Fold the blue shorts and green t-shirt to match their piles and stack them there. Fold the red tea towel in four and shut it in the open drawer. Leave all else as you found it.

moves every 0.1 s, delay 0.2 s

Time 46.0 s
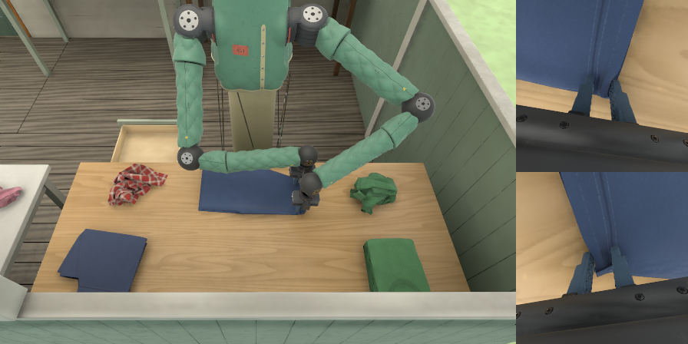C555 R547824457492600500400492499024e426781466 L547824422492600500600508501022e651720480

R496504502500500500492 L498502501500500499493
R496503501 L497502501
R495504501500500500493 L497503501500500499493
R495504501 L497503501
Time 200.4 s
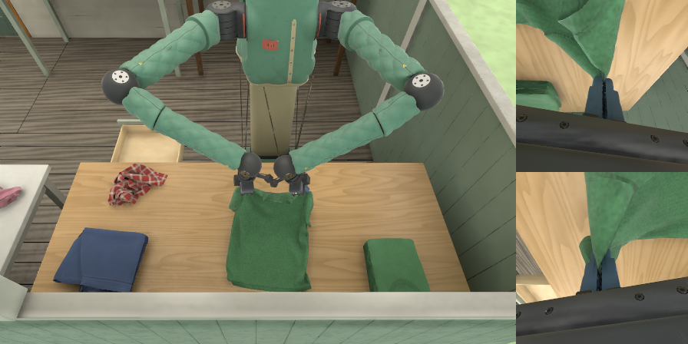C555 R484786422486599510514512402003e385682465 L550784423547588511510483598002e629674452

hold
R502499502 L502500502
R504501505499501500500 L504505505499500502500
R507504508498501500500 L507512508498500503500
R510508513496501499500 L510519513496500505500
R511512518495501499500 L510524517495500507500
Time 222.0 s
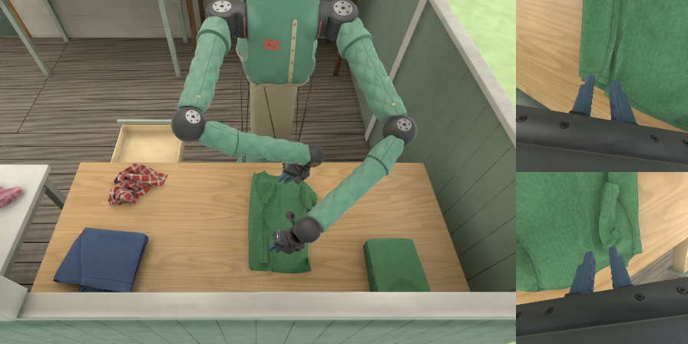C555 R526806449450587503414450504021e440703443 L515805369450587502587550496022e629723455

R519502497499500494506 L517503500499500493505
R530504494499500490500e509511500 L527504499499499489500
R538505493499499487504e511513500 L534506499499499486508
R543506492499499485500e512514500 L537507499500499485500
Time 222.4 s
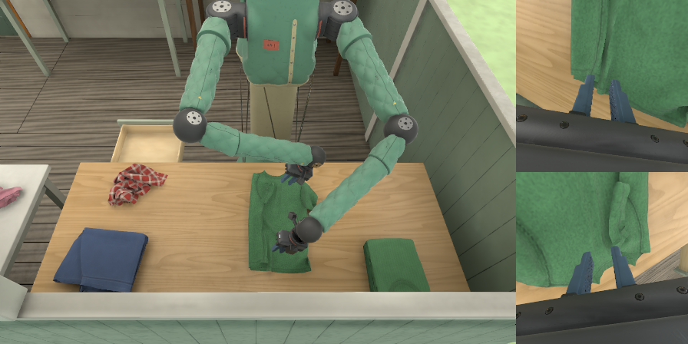C555 R534807447457590502410457504027e442706443 L521807368458591502591542496027e630720455

R543507492499499485503 L537507498500500484503
R543505491499499485500 L537507498499500484500e492490495
R541506492499499485500 L536506498499499485500e493490496
R533504494499499488500 L529505500499499488500e492496496
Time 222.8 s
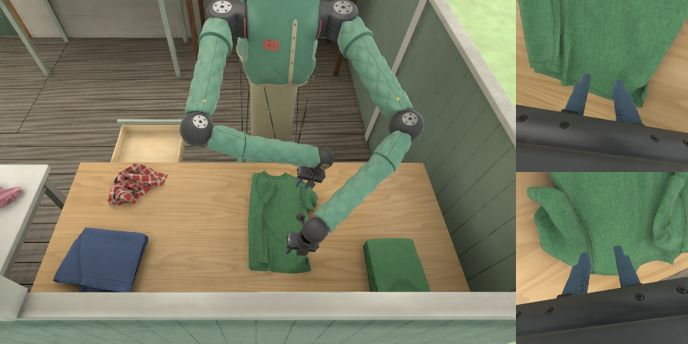C555 R553810443477597501403477503034e447711443 L538811367479598501598521497033e632713454

R525502496499499491500 L522503500500499490500e489499496
R512500498500500495500 L511501501
R503499500500500498503 L503499501500500498500
R499499501 L499498501
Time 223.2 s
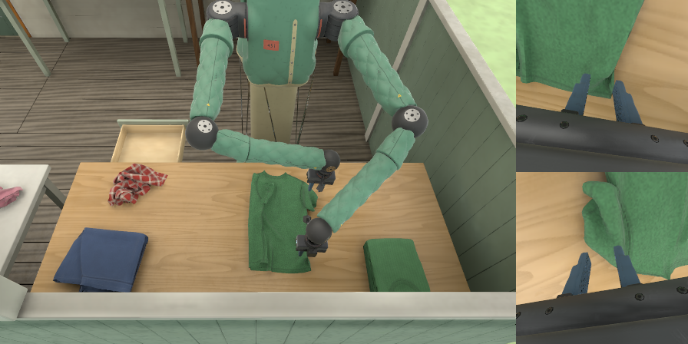C555 R564812441490599501401490503034e450715444 L548813367493600500600507498033e632709453

hold
hold
hold
R499505500 L500504498
R500511500 L502510494
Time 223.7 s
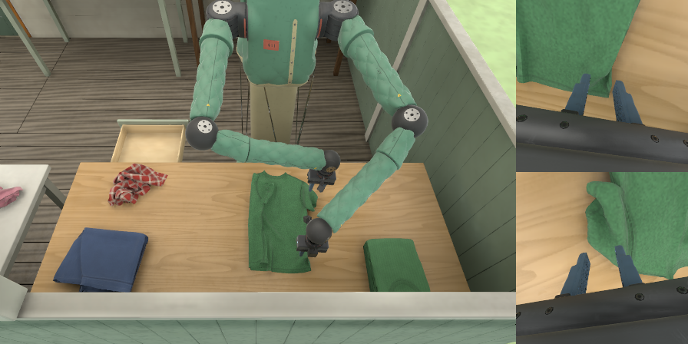C555 R564812441490600501401490502037e450715444 L548813367493600500600507498033e632709453

R500518500500500500497 L503515491
R500520499 L503517489
R500518499 L502516492
R500514500 L501512497
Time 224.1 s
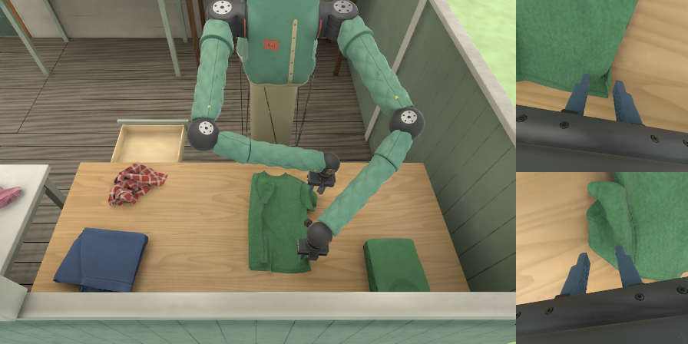C555 R564818440490600501401490502037e451720445 L549818363493600501600507498033e629714453

R499511502 L500510500
R499508502e505506501 L499507501
R500504501 L499504501
R500502501 L499502501
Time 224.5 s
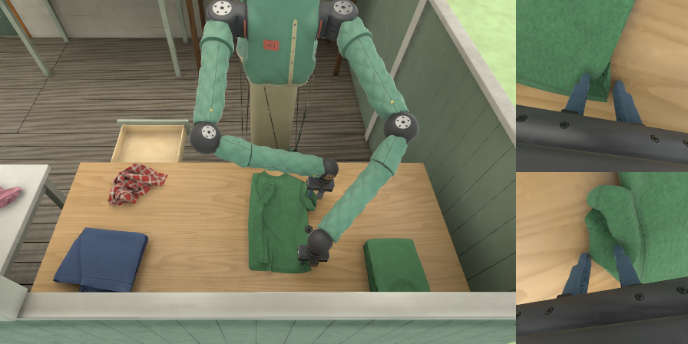C555 R564824440490600501401490502034e452723445 L550824361493600501600507498033e627718453

hold
hold
R498502501500500501496 L498500501500500501495
R497502501500500502490 L497500501500500502490
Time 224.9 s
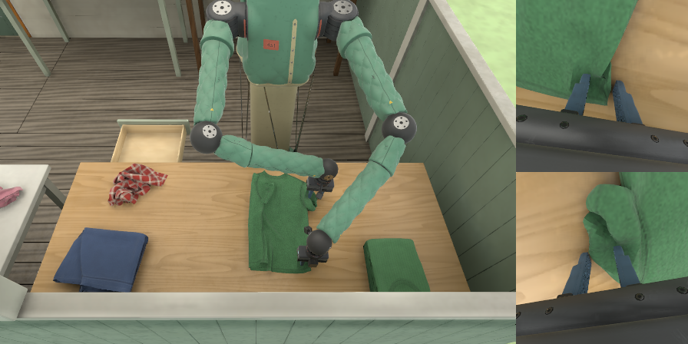C555 R564825440490600500401490502033e452723445 L549825362493600500600507498033e626718453

R496502501500500502500 L496500501
R495502501500500502495 L496500501500500502494e490506499
R493502501500500503500 L495500501500500502500
R494502501500500504494 L495500501500500503495
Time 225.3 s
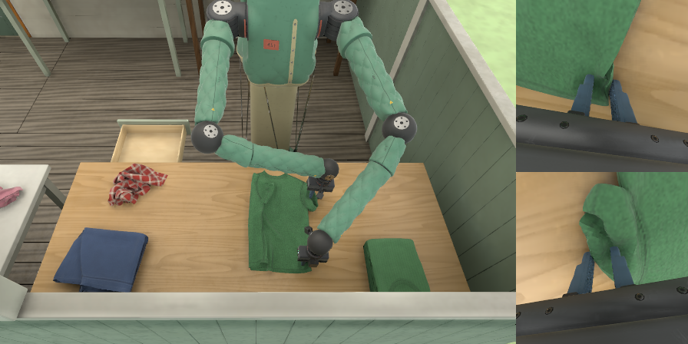C555 R564825440488599500401488502021e453723445 L549825362491600500600509498018e626718453

R493502501501500505500 L495500501500500503500
R494502501501500505494 L496500501500500504495
R494502501500500506500 L495500501500500505500
R495501501500500507497 L496499502500500505497
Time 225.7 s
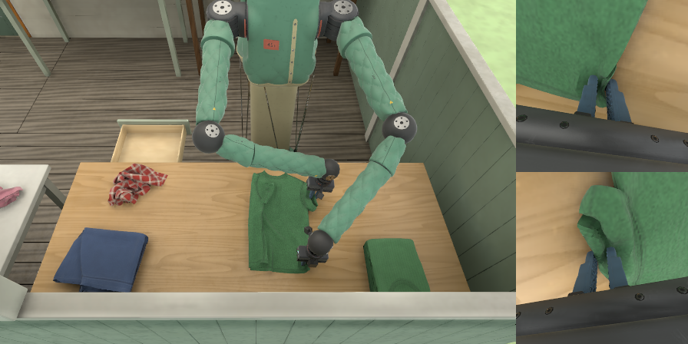C555 R562825440483599501401483502010e455722445 L548825361488599500599512498009e627719453

R495502501500500507500 L496500502500500505500
R496502501500500505500 L497500501500500504495
R496502501500500503500 L497500501
hold
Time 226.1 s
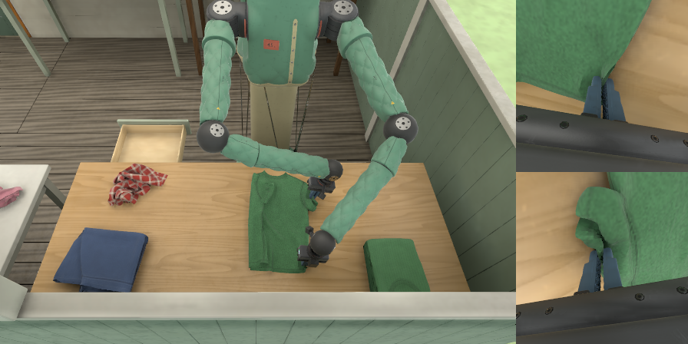C555 R562824440475597500403475502006e460721444 L547825362481598501598519498003e629721455

hold
hold
hold
hold
hold
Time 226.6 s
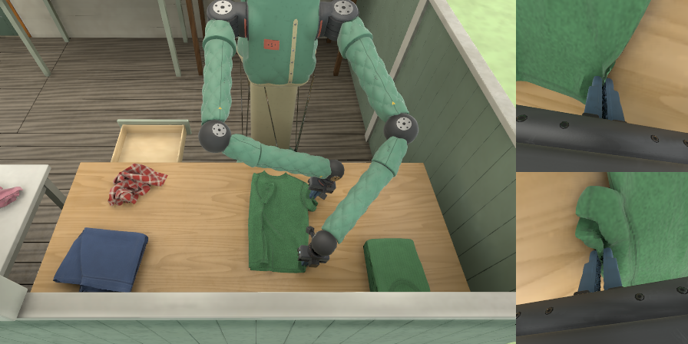C555 R562824440474597501403474502006e460721444 L547825362480598501598520498003e629721455

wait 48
R495498501500500498500 L498498501499501498500
R494494501500500494500 L498496501499501495500
R493486501500501490500 L496492501500500492500
R493481502500501487500e467496502 L495488501500499489500
R489479502499500486500e462496504 L495488502499500487500
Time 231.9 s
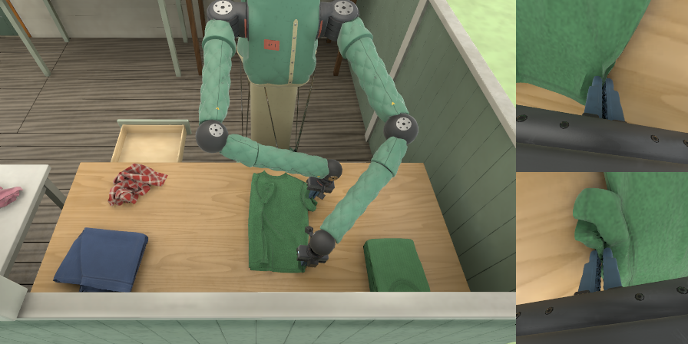C555 R560823440480598501402480502006e452720444 L546824361485599500599515497003e627719453

R486480502499500486500 L495488502499500487500
R484482502500500487500 L493489502500500488500
R482485501500500488500 L492491501500500488500
R480487500500500489500 L491492501500500488500
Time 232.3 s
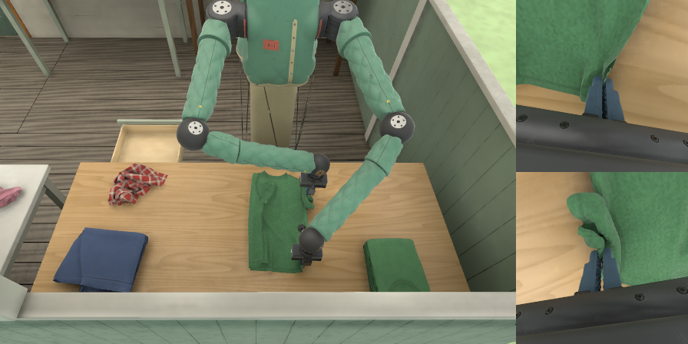C555 R556815440500600500400500503005e434718447 L544820362502600500600498498003e619713450

R479489501500500489500 L491493501500500489500e463498492
R479491502500500489500e461503514 L490494502499500490500
R478493502499500490500 L490493501499500490500
R478494502499500490500 L491495502500500489500
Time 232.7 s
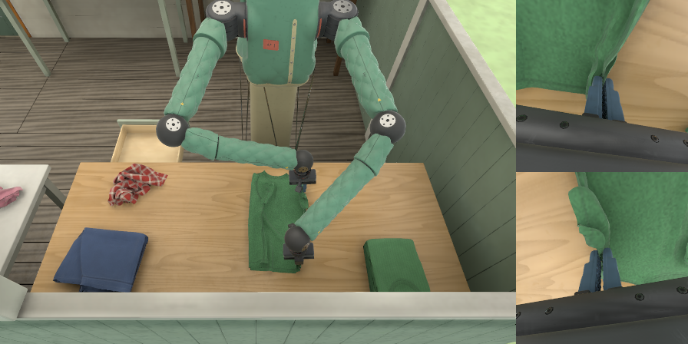C555 R547810440517599500401517503005e416719452 L540818362518598500598482498003e608709446

R478497502500500489500 L491497502500500489500
R478499502500500489500 L491497501499500490500
R478500501500500490500 L492498501499500490500
R479501502500500490500 L491499501500500489500
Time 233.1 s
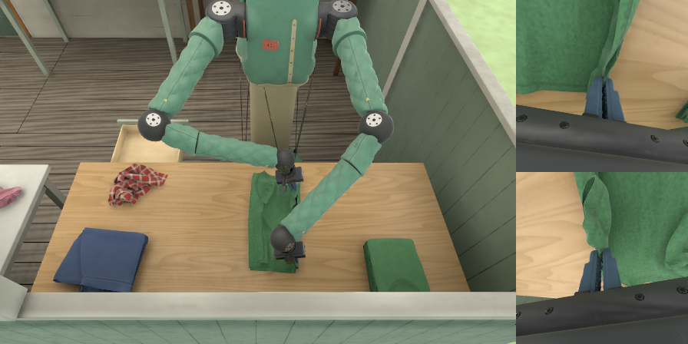C555 R537808440532595500405532502005e399721461 L536816362533594499594467498003e597708445

R480503501500500489500e470507522 L492499501500500489500
R480506502499500489500 L492500502500500489500
R481507501499500489500 L493502502499500489500
R483510502500500488500 L494504502499501488500
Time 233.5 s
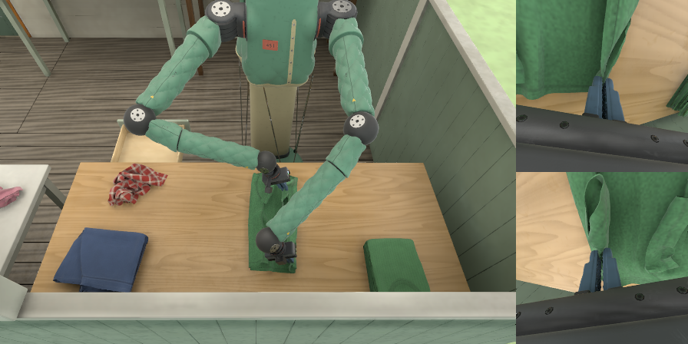C555 R528810440546589499411546502005e384724471 L532816361548588499588452498003e584710444

R485512502500500488500 L494504501499501488500
R489511502500500489500 L495503501500500490500
R493508501500500492500 L498502501500500493500
L501501502500500496500
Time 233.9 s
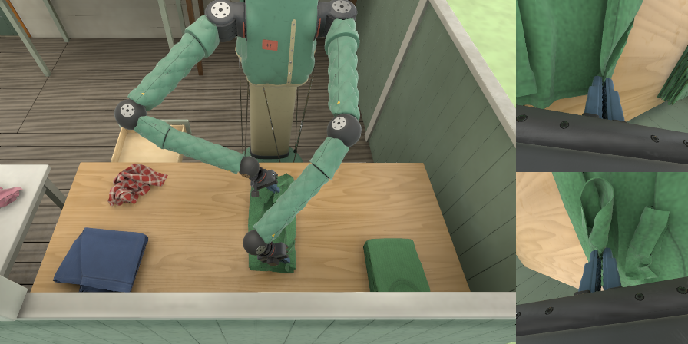C555 R520814441561579499421561502005e374729481 L529818362562579499579438498003e570715446

R501500501
hold
hold
hold
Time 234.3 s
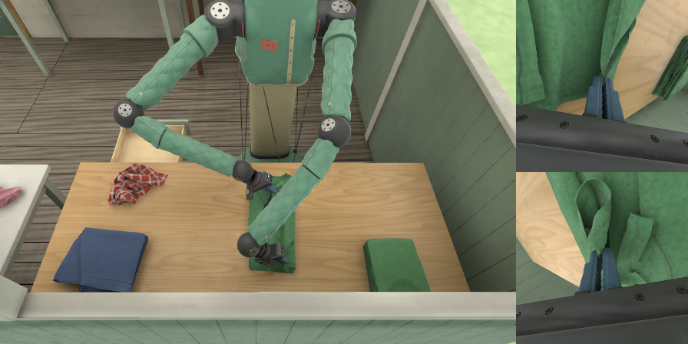C555 R519816440565576499424565502005e373730483 L528819362565576499576435498003e568716446

hold
R501499502
R502499502
R503499502
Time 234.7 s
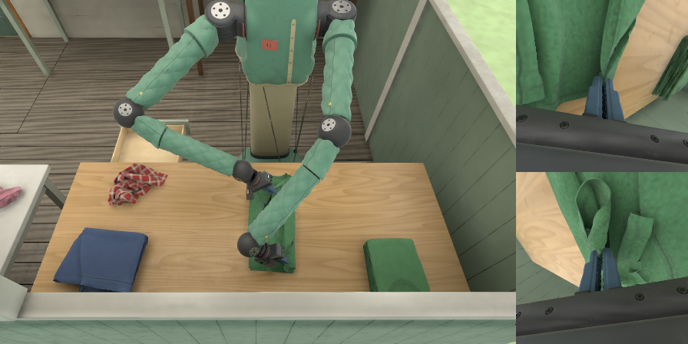C555 R519816440565576499424565502005e373730483 L528819362565576499576435498003e568716446

hold
hold
hold
hold
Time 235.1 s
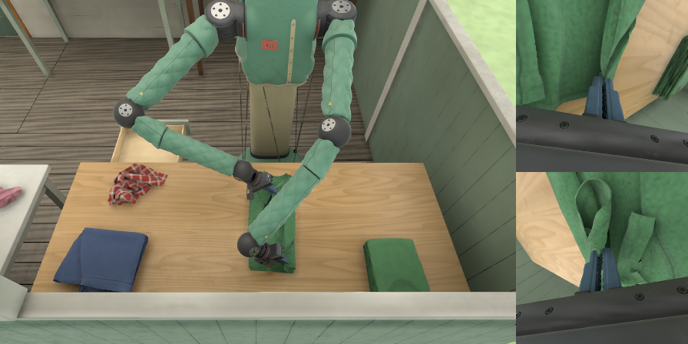C555 R519816441565576499424565502005e373730482 L528819362565576499576435498003e568716446

R500500501499500499500 L501499502499500499500
R499502501499500497500 L501500501499500497500
R499505502500500496500 L501501501500500496500
R498506502500500495500 L501501502500500495500
R498506501500500494500 L501501502500500494500
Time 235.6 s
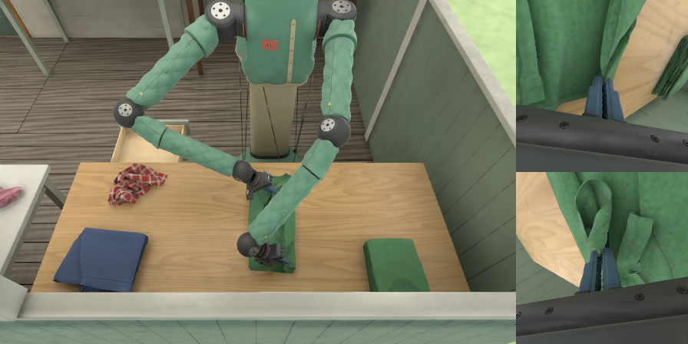C555 R519817441567574499426567502005e372732484 L528820361567574499574433498003e565718447

R498506501500501494500e499509506 L502502502500500494500e472527513
R499505501499501495500 L502501503500500495500
R500502501499500497500 L502500503499500497500
hold
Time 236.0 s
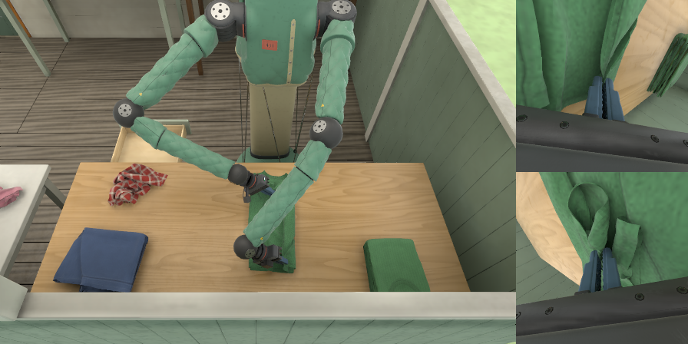C555 R517820441573568499432573502005e370734487 L528821362573568499568427498003e560722449

L502499502500500499500
R501499501
hold
hold
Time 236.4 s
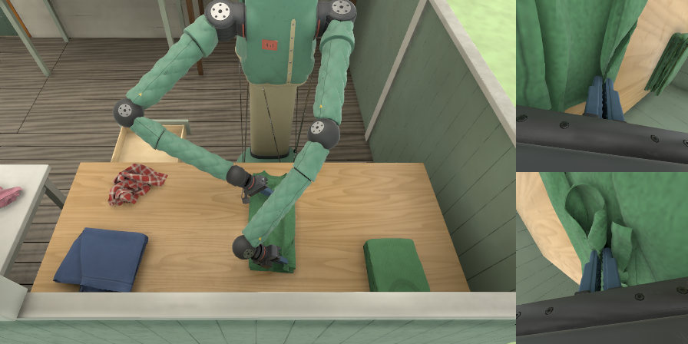C555 R517821440574567499433574502005e370735488 L528821362574567499567426498003e559723449

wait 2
L502498502500500500510
L502498502500500500504
R501499502500500500507 L502498502500500500509
L501498502
R501498502
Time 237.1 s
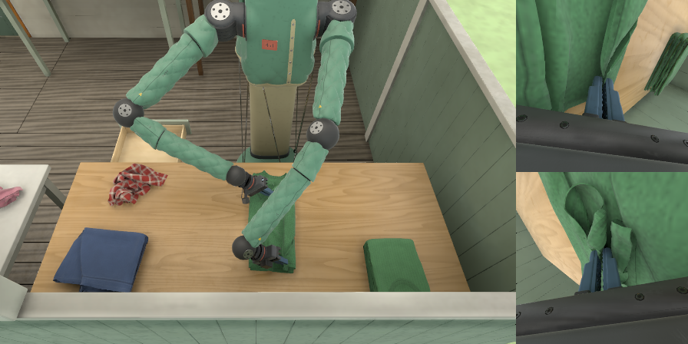C555 R517821440574567499433574502005e370735488 L528821362575567499567425498004e559723449

hold
R501498501500500500506 L501498502500500500506
L501497502
R500499501 L500498503
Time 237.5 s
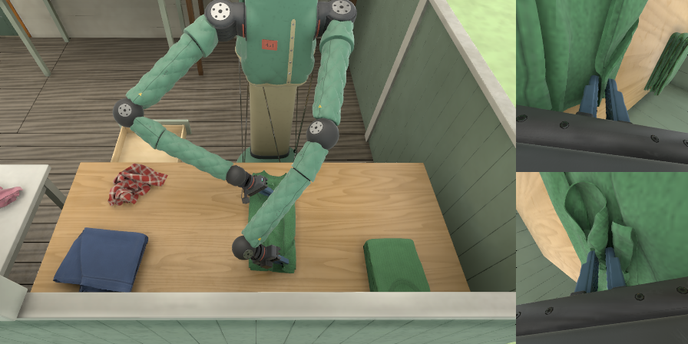C555 R517821441575567499433575502017e370735488 L528821361575566499566425498017e559723449

R497498501 L498497502
R494496502500500501504 L494495502500500501504
R491493502 L491492503
R490492502 L489491503
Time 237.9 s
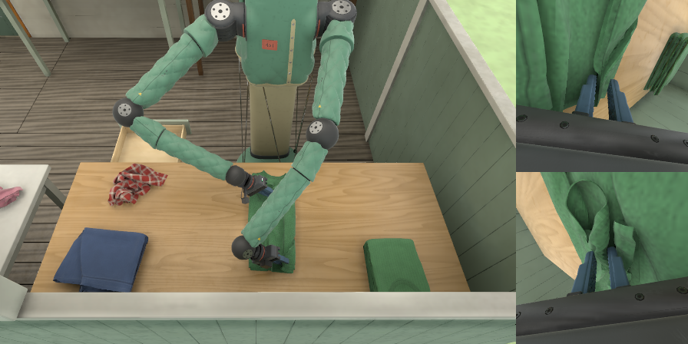C555 R516820440575567499433575502021e368735489 L527821361575566499566425498021e558723449

R490489502 L490488503
R492486502 L492486503
R494482502 L495481502
R496476501e494490502 L496476502
